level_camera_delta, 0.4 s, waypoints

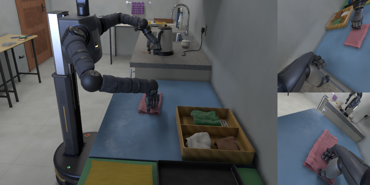R 72 650 1140, 1 100 3, 15 -3 99, 32, tips 15 23 124, 21 70 125, 4 70 125, -12 70 121, -28 72 109. L 108 447 1604, 0 100 0, -78 1 62, 30, tips 15 -24 124, 21 -69 125, 4 -70 125, -13 -70 121, -28 -71 110. Base. Camera 670, 1 43 90, 100 -2 0

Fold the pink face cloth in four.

R500503499500500501468t503529491i499484496m500491498r500493500l500494500 L501500500500500500499t500500500i500500500m500500500r500500500l500500500 B500500500
